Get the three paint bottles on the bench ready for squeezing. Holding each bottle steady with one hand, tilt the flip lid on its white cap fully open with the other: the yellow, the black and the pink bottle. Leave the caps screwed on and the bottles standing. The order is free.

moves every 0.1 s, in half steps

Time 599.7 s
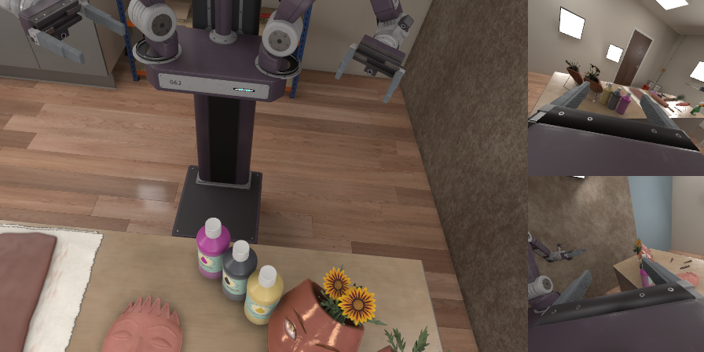C549 R427609425589513457456503410110e409572491 L566625428456508411411486543110e554572498

hold
R507508492501502503500
R516520481504502505500
R527532469505504507500 L500498500
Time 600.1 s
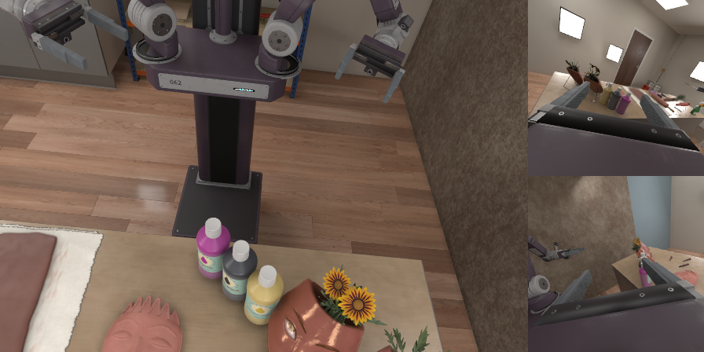C549 R429612423588516456455504411110e410571491 L566625428456508411411486543110e554572498

R535540460506506510497
R542548452508508514500
R545554447510508515500
R549560443509510517500
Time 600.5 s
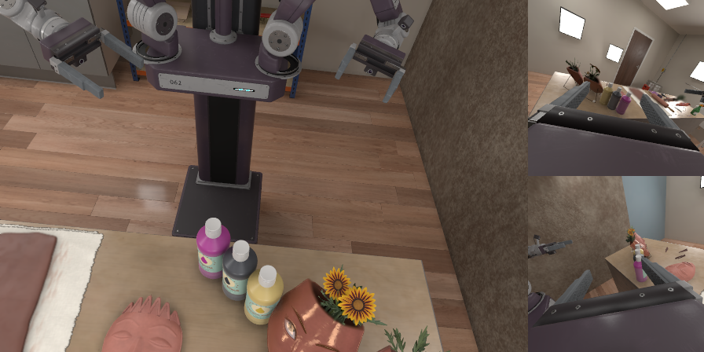C549 R438622412584527453451505413107e413572488 L566625428456508411411486543110e554572498

R552564438511512518500
R553566436511512518500
R553568436511510518496
R553568436511510518500
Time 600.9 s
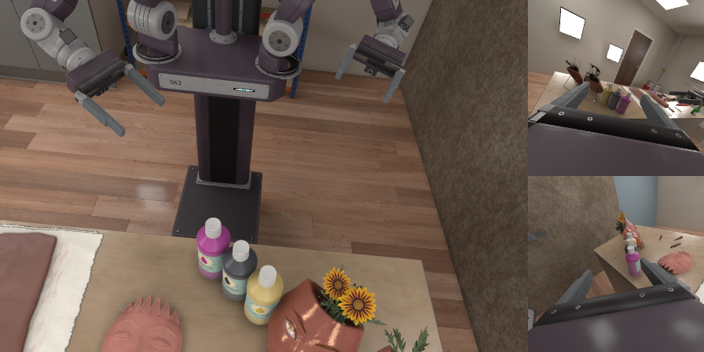C549 R449637399577540451444505417103e417573481 L566625428456508411411486543110e554572498

R554568434512512519500
R554566434510512519500
R553566436510512519500
R553566436510512519500
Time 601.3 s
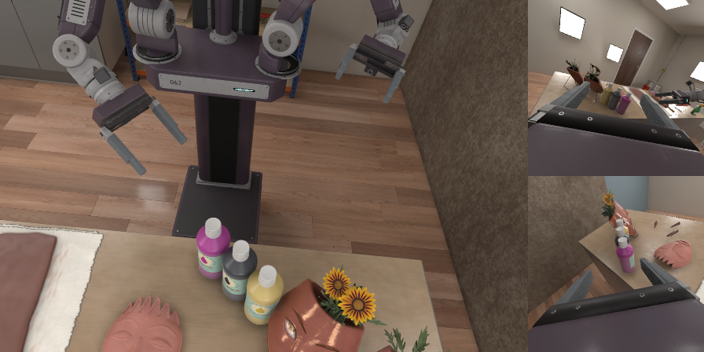C549 R461651385567554450438504422103e423577472 L566625428456508411411486543110e554572498

R553566436511512518496
R553566436511512518500
R552564435509512517497
R550560439509512517500
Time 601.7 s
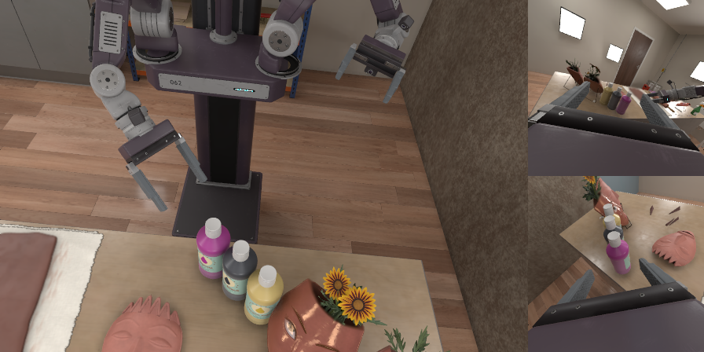C549 R472665371556566450432502426098e431585461 L566625428456508411411485543110e554572498

R546554446507510516500
R531536463503508511500
R512514484
R499500497
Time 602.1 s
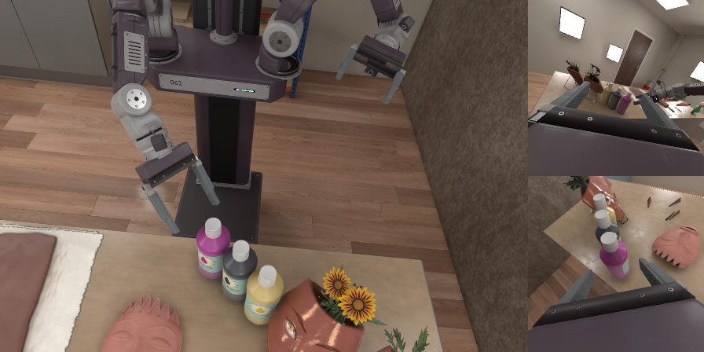C549 R478672365550571450429500429098e437592454 L567625427456508411411485543110e554572498

hold
hold
hold
hold
hold
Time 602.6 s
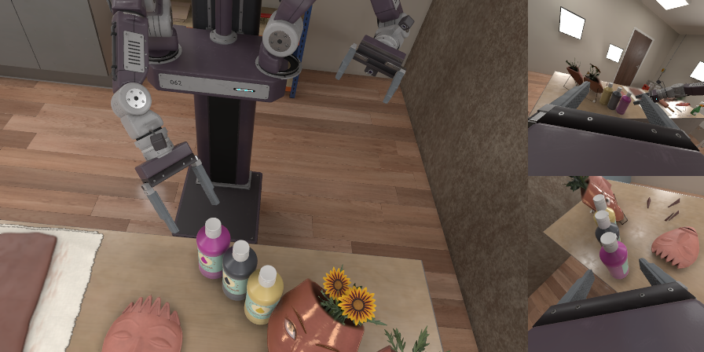C549 R478672365550570450429500430098e437592454 L567625427456508411411485543110e554572498

R496498502
hold
hold
R498498503
hold
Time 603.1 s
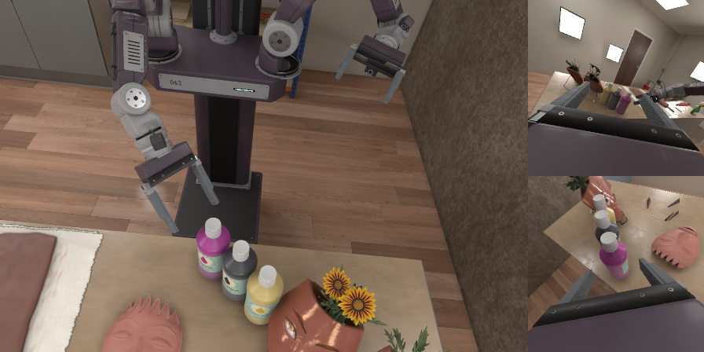C549 R478672365550570450429500430098e437592454 L566625427456508411411485543110e554572498

R504506498502500501500
R520532482
R539558465
R545568459
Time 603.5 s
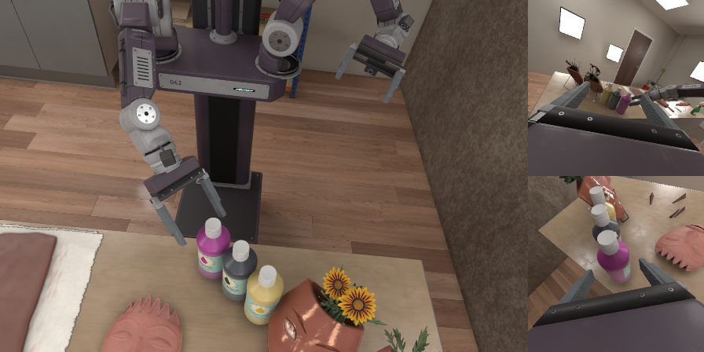C549 R483680360550571451429500429098e440599450 L566625428456508411411486543110e554572498

R543564462
R533548471
R523532481498500499500
R510514490
